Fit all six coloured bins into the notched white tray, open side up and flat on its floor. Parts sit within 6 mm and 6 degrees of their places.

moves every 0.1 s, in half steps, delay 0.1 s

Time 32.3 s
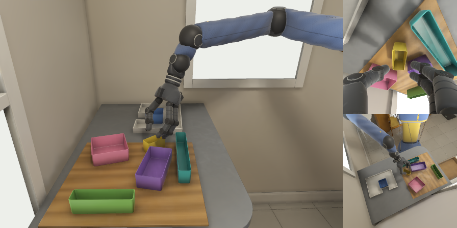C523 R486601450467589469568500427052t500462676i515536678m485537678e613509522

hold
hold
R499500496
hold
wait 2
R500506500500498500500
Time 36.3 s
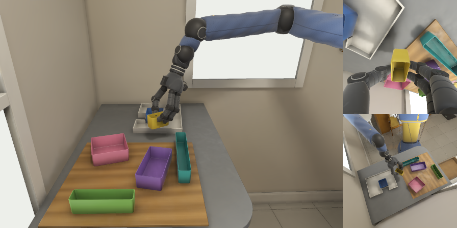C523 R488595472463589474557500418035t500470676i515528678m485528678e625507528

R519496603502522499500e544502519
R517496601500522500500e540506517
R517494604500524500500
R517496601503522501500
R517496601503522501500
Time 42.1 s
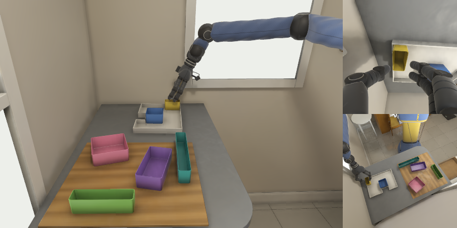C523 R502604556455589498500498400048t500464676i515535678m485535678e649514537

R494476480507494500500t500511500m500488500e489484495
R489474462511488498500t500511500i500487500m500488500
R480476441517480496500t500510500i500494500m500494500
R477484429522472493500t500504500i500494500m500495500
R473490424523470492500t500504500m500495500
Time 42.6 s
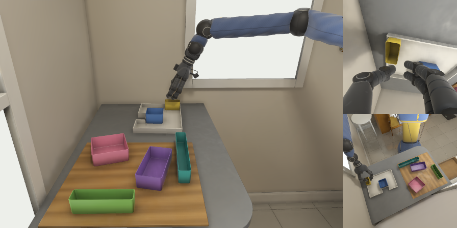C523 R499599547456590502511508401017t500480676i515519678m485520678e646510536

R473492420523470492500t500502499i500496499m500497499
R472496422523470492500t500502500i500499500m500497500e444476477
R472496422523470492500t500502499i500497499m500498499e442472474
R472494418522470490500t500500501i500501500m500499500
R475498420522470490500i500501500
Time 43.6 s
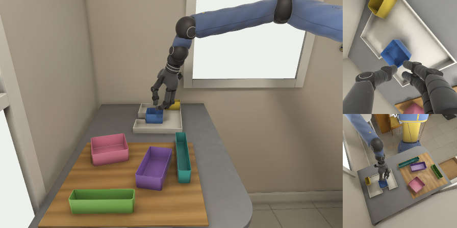C523 R484598507467593518565536433011t500483677i515517678m485516678e617496522

R474496421520470487500
R472496422520470487500
R472496422519470485500
R474496421518470483500e425482432
R473496420518468483500e428480428
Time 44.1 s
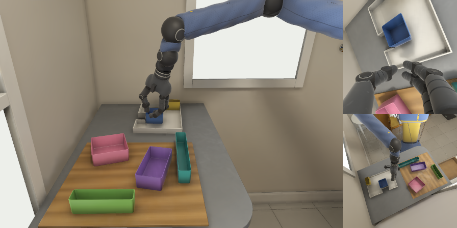C523 R477598486473593526585536461011t500483677i515517678m485516678e598489507

R472496422518470483500e431484426
R472496422516470484500e432488423
R472496422516470484500
R474496421517470482500
R474498421517470482500
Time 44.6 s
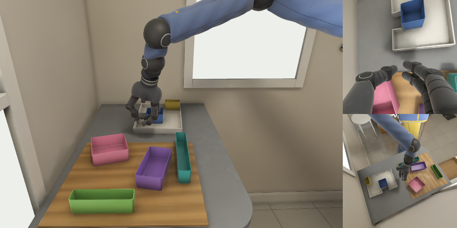C523 R470598466478592534596526492011t500483677i515517678m485516678e580484487

R473498420517470482500i500499500e435484396
R472498422515470480500e439474384
R473498424514470481500e445484390
R477502433512474482500
R483506446510480486500
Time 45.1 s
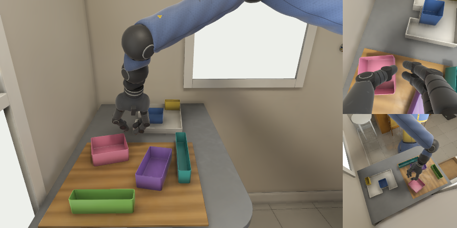C523 R462599446484590541597507522011t500483677i515516678m485516678e565478461

R488510465506488491500
R494510477504492495500
R499506488
hold
hold
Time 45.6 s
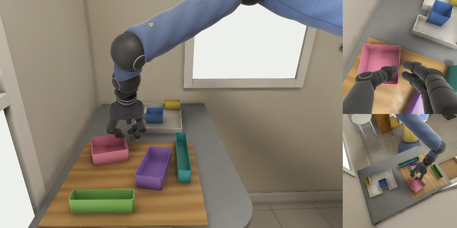C523 R460601440486589544595500530010t500483677i515516678m485516678e560480449

hold
hold
hold
R500498500
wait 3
R502506496
R502516496500498500500
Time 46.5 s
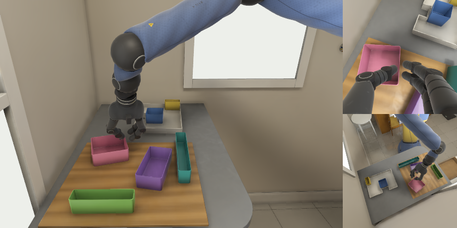C523 R460601440486589543595500530010t500483677i515516678m485516678e560481449

R502526496
R501528497
R501530497
R501528497
R502522496
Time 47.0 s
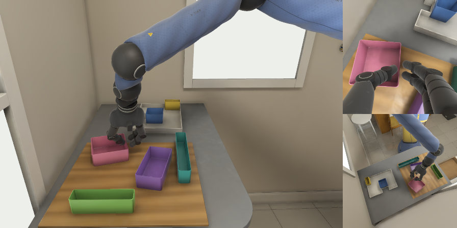C523 R460608440486589543595500531010t500483677i515516678m485516678e558485450

R502512496
R502504499
hold
hold
hold
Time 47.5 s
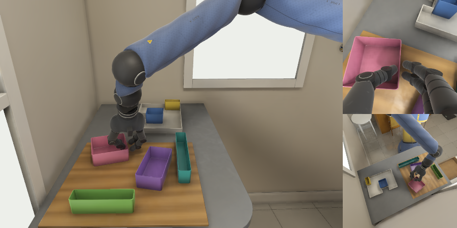C523 R460612440486589543595500531010t500483677i515516678m485516678e557487450

Rt500506500i500495500m500496500
hold
Rt500506500i500495500m500496500
Rt500499500i500495500m500496501
R502494496i500499500m500496501
R502488496m500495500
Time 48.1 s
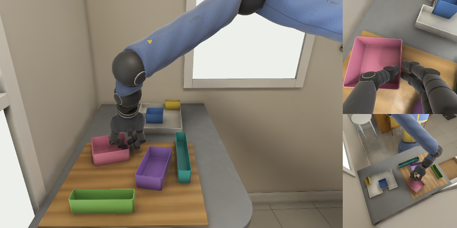C523 R460612440486589543595500531001t500488677i515511678m485512678e557487450

R503474501t500508497i500496498m500497498
R502458506t500517493i500489495m500491495
R507444522500502500500t500525488i500483492m500485492
R516434545500506500500t500525487i500481491m500482491e523462523
R523442571500508500500
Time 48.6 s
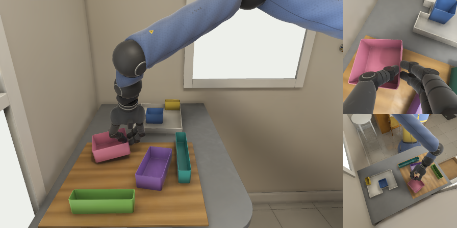C523 R461604442486589543595500531000t500489676i515509677m485509678e560482452

R528458592500508500500
R533480603500510500500m500482491
R534490608502510499500
R534496605502510499500
R533496603500510500500e530504552
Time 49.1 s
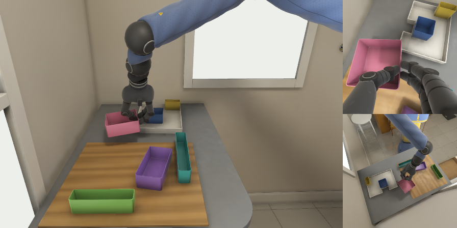C523 R468596467490589544597500523000t500489676i515508677m485509677e569476467

R535496606500512500500
R534496605500510500500
R535496606503510501500
R535496606503510501500
R534496605500510500500
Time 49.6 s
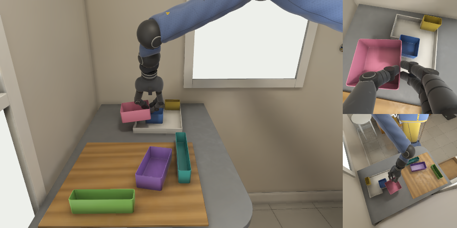C523 R477596496494589545599500514000t500489676i515508677m485509677e579476482

R534496608500510500500e528512542
R534498605503510501500e523512535
R533496603503510501500e523518535
R530500595500510500500e521522532
R527500583501508502500
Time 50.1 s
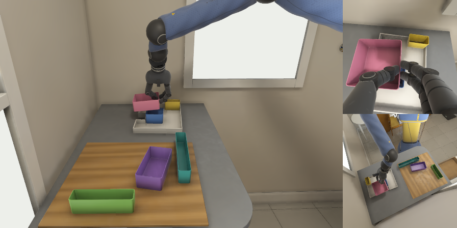C523 R486596525499589546600499504000t500489676i515508677m485509677e588478493

R522502562503506501500
R515504536
R506502516500502500500
R502498503
R502496499
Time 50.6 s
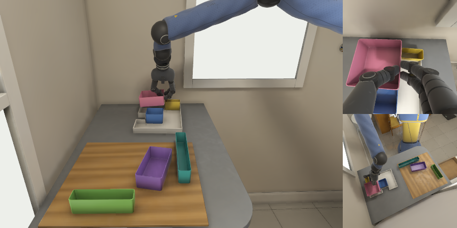C523 R490598540501589545600499499000t500489676i515508677m485509677e591481498

hold
hold
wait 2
R501494494
hold
hold
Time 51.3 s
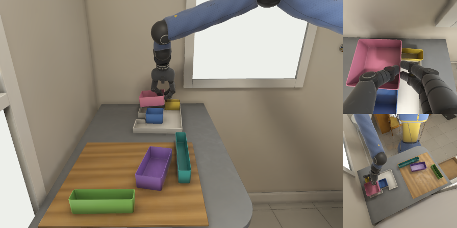C523 R490597540501589545600500499000t500489676i515508677m485509677e592481498

hold
R500494500503500505500
R500490500505500511500
R500496500504500514500
R499504498503500512500e514518522
hold
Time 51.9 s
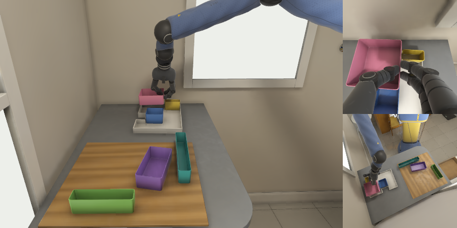C523 R490597540495588548600506499000t500489676i515508677m485509677e595480500

hold
R499494496501500502500
Rt500523488i500481490m500483492
hold
hold
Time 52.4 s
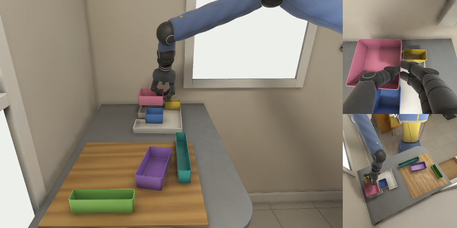C523 R490598540493587548600509499000t500489676i515508677m485509678e596481502

hold
R503502498e497520507
R503508498e499532513
R504514499e497538514
R503520498e496538512
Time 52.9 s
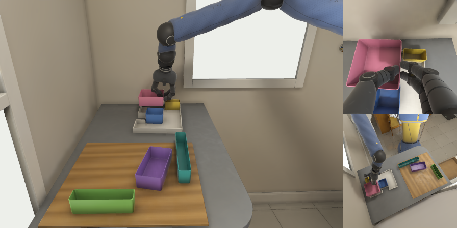C523 R490599540493587548600509499000t500489676i515508677m485509678e597483504

R505528497
R504530495
R504534495
R501532494
R499528496
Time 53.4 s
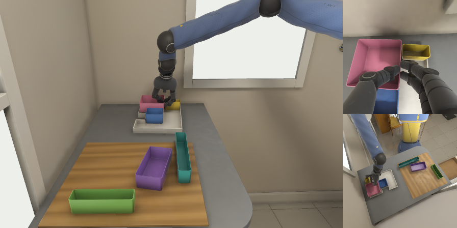C523 R491608540493587548600508499000t500489676i515508677m485509678e597490506

R498522497
R501514497
R502504499e496524505
Re499520506
R502498499
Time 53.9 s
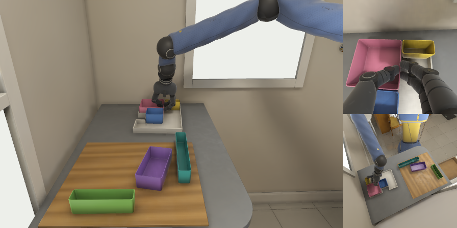C523 R490613540493587548600509499000t500489676i515508677m485509677e596494506

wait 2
Rt500512495i500490496m500491497
Rt500499500i500499500m500499500
Rt500499500i500501500m500501500
Rt500498500i500503500m500503500
Rt500497499i500504499m500504499
Rt500497500i500504500m500504500
Rt500497500i500503500m500503500
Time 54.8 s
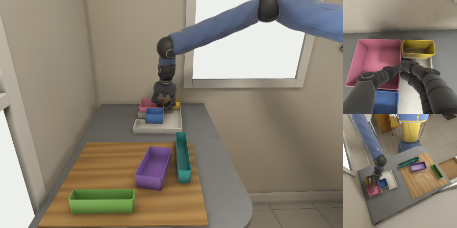C523 R490613540493587548600509499003t500486677i515511677m485512678e596494507

Ri500503500
R501492497i500502500m500502500
R501488497t500499500i500502501
R501474497
R502458496
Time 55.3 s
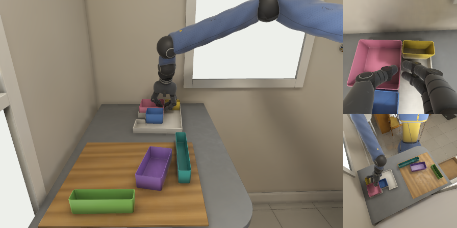C523 R490612540493587548600509499010t500483677i515516678m485516678e596494507

R498442482499496498500
R494432458497490495500
R487442430496482493500
R480466405496474493500
R477488390493470493500
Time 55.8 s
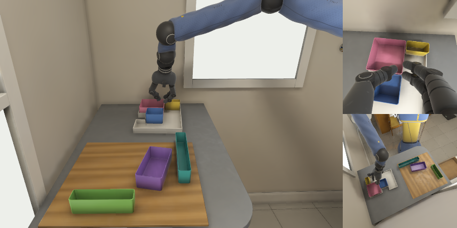C523 R488598529491589545599506509011t500483677i515516678m485516678e597486505

R476494386493470493500e476490475
R479496389493470493500e475490473
R479496386493468493500e476494475
R479498386494466494500e477496477
R478496387494468494500
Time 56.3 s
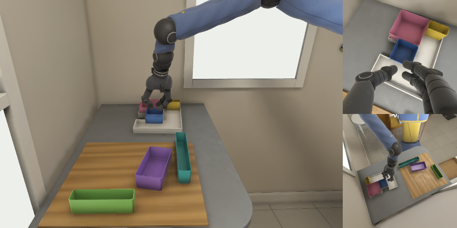C523 R482598500485592537593501537011t500483677i515516678m485516678e593481499

R478496387495468496500
R476496386495468496500
R478496387495468496500
R478498387495466496500
R478498387496466498500e472496466
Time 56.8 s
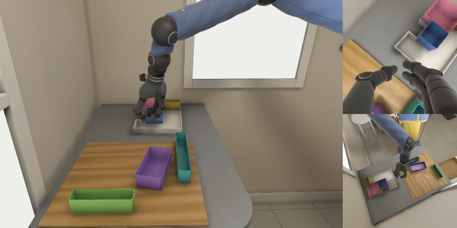C523 R475598470479593528578499563011t500483677i515516678m485516678e586479491

R478496387497468499500
R478496387497468499500
R478496387497466499500
R479496389497466499500
R479496389497468502500
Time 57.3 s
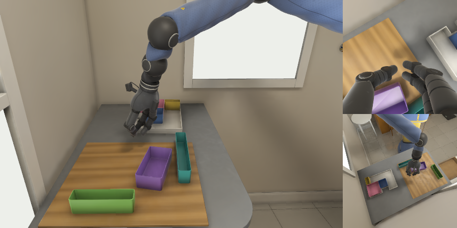C523 R469598440473594519555499583011t500483677i515516678m485516678e578478481

R478498387498468501500e470500455
R478498387499466503500
R478496387499466503500
R478496387498468504500
R478496387499468506500
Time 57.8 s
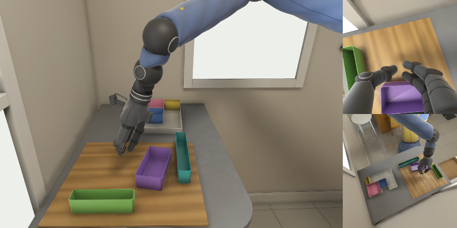C523 R463598410467594510528500596011t500483677i515516678m485516678e570477468

R478498387501466504500
R481502397501470504500
R483504410501474504500
R488508436501482504500
R493512461499488503500
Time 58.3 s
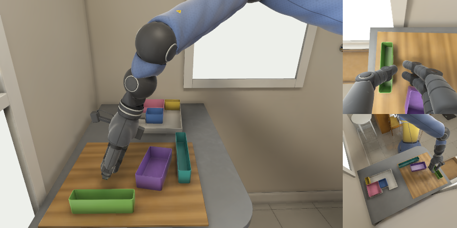C523 R457599384463593501501499600011t500483677i515516678m485516678e563478455

R498510482
R500504493
hold
hold
hold
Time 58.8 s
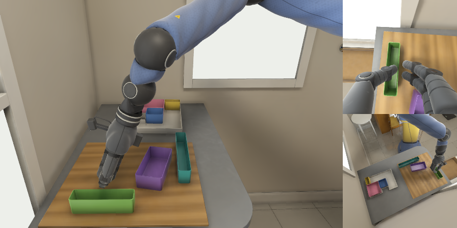C523 R457601381462593500498500600011t500483677i515516678m485516678e561480452

hold
hold
R500498500
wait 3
R498508497e496506493
R494516494
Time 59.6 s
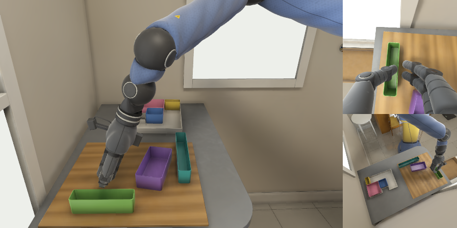C523 R456601381462593499498500600011t500483677i515516678m485516678e561480453

R495524496
R501530497
R503532498
R502528496
R501520497
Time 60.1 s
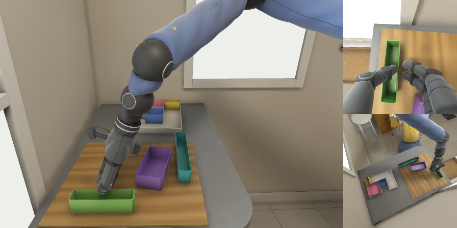C523 R456608381462593500498500600011t500483677i515516678m485516678e559484451

R501512497
R501504497
hold
hold
Rt500505500i500495500m500496500
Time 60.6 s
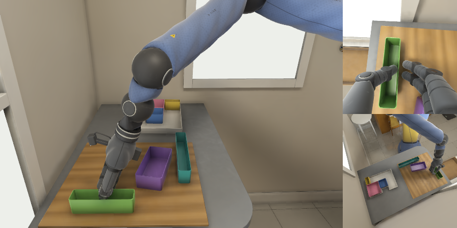C523 R455611380462593499498500600011t500483677i515516678m485516678e558486451

hold
Rt500505500i500494500
Rt500499500i500494500m500496501
Rt500499500i500495500m500496501
Ri500499499m500495500
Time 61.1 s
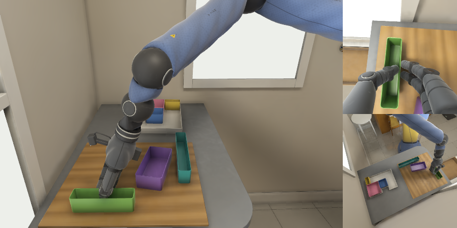C523 R455611381462593499498500600002t500486677i515510679m485512678e558486451

Rt500505498i500496498m500498498
Rt500512495i500491496m500494496
Rt500518492i500486494m500489494
Rt500519491i500485493m500487494
R502494499
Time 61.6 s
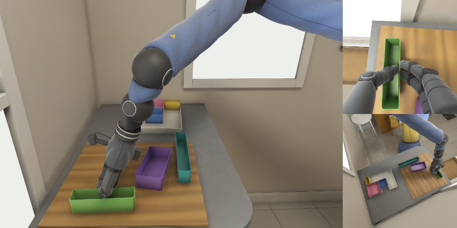C523 R455612380462593499498500600000t500488676i515508678m485509677e558486451

R502488499
R503476501t500517492
R503460505
R509442521500506500500
R516432545500516500500
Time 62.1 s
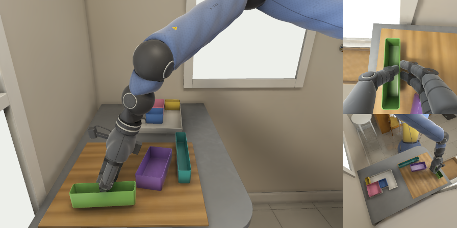C523 R456606382462592500498500600000t500489676i515508678m485509677e560484452

R525440573500524500500
R531458593500530500500
R533480603500534500500
R534492605502534499500e529496550
R534496605502534499500e530494548
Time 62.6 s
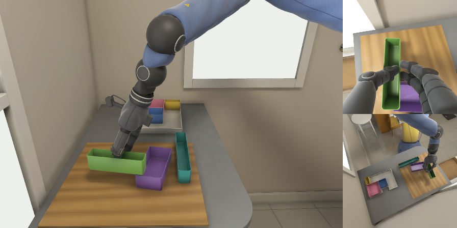C523 R463595405462592509523501597000t500489676i515508678m485509677e569476465

R536498604502534499500e528498546
R535498606502536499500e530504548
R535498606501536497500e530504545
R534498605501534497500
R534498608502534499500
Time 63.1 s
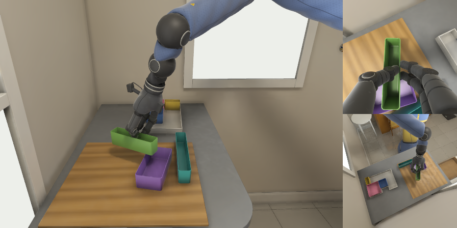C523 R472595434467593520553501585000t500489676i515508678m485509677e578474478

R535498606502534499500
R534498605502534499500
R534496608502536499500e528506534
R534496608502536499500
R534496605502534499500
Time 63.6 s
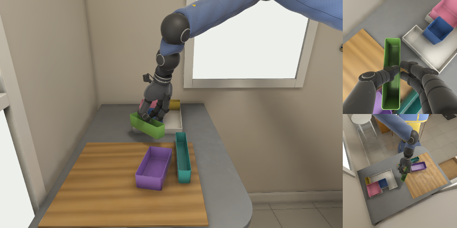C523 R481595463475593529577500564000t500489676i515508678m485509677e587475490

R534498605502534499500
R534498605503534501500
R535496606503536501500e523510528
R535496606502536499500e521510524
R532496606502534499500e518514524
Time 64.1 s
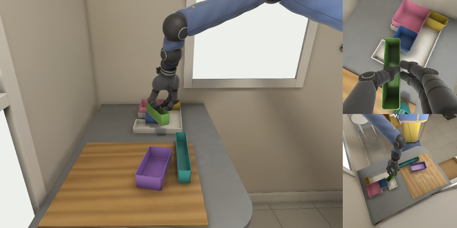C523 R490595493486593535593500537000t500489676i515508678m485509677e596477500

R532498606502534499500e518518524
R534498608502534499500e517520522
R532500599502532499500e512522518
R527502583503528501500e507522514
R521502560503520501500
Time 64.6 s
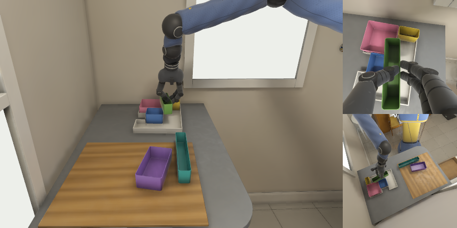C523 R499595521497593537600500507000t500489676i515508678m485509677e602480507

R515504536502512499500
R507502517
R502500503
R501496497501502502500
R501496497
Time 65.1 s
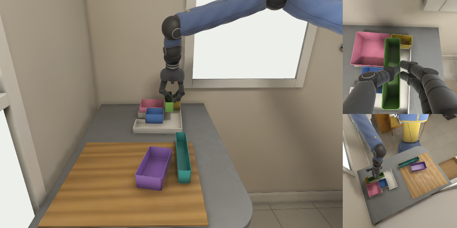C523 R501597528501593538600499499000t500489676i515508678m485509677e603483508

hold
R501500497502502499500
R501504497503508501500
R501510497501510502500
R501516497
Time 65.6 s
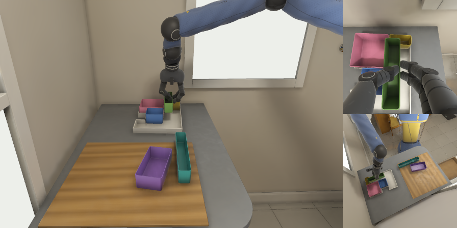C523 R501598528502592539600500495000t500489676i515508678m485509677e602483508

R502524499
R502530499
R501532497
R501532497
R501532497
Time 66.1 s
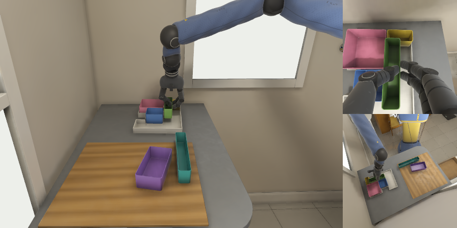C523 R501606528502592538600500493000t500489676i515508678m485509677e600488508

R500528500
R499516498
R499508498
hold
hold
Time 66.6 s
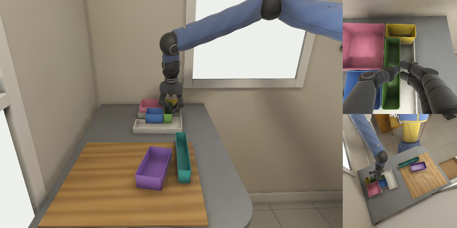C523 R501612529502592538600500493000t500489676i515508678m485509677e599492509

hold
hold
hold
R502496496
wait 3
Rt500509496i500492497m500494498
Rt500501500i500499500m500499500
Rt500498500i500502500m500501500
Rt500497500i500503500m500503500
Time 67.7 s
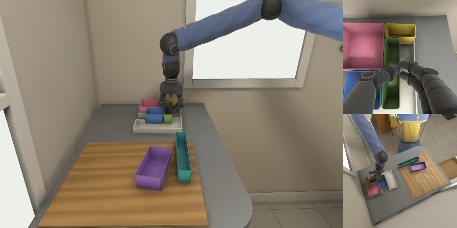C523 R501612529502592538600501493000t500488676i515509678m485510678e599492509

Rt500497499i500504499m500504499
Rt500497500
Rt500498500i500505500
Rm500502501
R502492499
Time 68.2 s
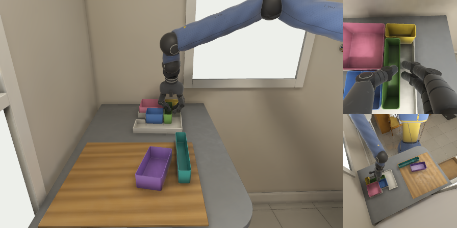C523 R501612529502592538600501494008t500484676i515514678m485514677e599492509

R502488496
R503476493e496488493
R502464489t500499500e497482492
R502448474
R507442450
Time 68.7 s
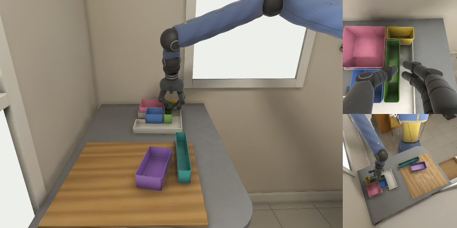C523 R501607527502592539600501494010t500483676i515516678m485515678e600489508

R512446425499498498500m500501500e492450474
R513460405e487446466
R515476393499498498500e484462470
R516490391499498498500e476462461
R516496391499498498500e472466458
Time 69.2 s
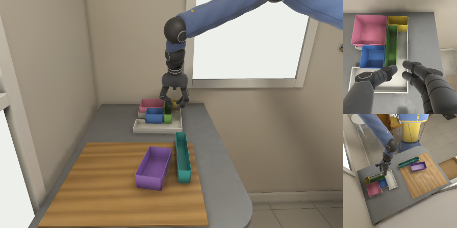C523 R504597505501592538600501496011t500483676i515516678m485516678e599476503

R517498390499498498500e474480465
R516498391497498499500e474488469
R517498390497498499500e469470451
R517496390e468468445
R516496388499498498500e468482452
